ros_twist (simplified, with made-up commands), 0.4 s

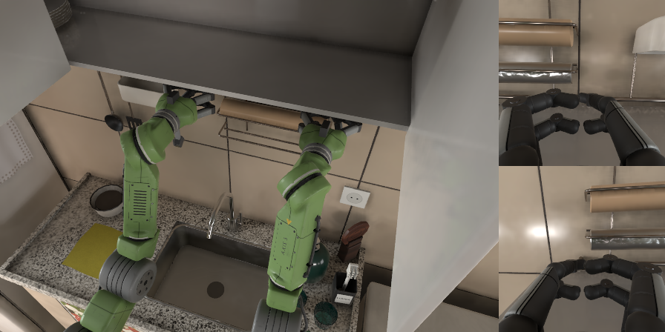R 804 -191 1663, 99 -6 -8, 6 100 0, 0, tips 0 0 147, 18 11 109, -18 11 109, -18 -11 109. L 807 150 1663, 100 0 -9, 1 100 0, 0, tips 0 0 147, 18 -11 108, -18 -11 108, -18 11 108. Camera 136 -211 2155, 66 22 -72, 32 -95 0

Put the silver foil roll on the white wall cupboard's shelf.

right_twist: {linear: {x: 0.097, y: -0.004, z: -0.028}, angular: {x: -0.01, y: 0.02, z: 0.03}}
right_gripper: {position: 0.000}
right_thumb: {thumb_x: 0.000, thumb_y: 0.000, thumb_z: 0.000}
right_index: {index_x: 0.000, index_y: 0.000, index_z: 0.000}
right_middle: {middle_x: 0.000, middle_y: 0.000, middle_z: 0.000}
right_ring: {ring_x: 0.000, ring_y: 0.000, ring_z: 0.000}
left_twist: {linear: {x: 0.090, y: -0.011, z: -0.025}, angular: {x: 0.00, y: 0.00, z: 0.00}}
left_gripper: {position: 0.000}
left_thumb: {thumb_x: 0.000, thumb_y: 0.000, thumb_z: 0.000}
left_index: {index_x: 0.000, index_y: 0.000, index_z: 0.000}
left_middle: {middle_x: 0.000, middle_y: 0.000, middle_z: 0.000}
left_ring: {ring_x: 0.000, ring_y: 0.000, ring_z: 0.000}
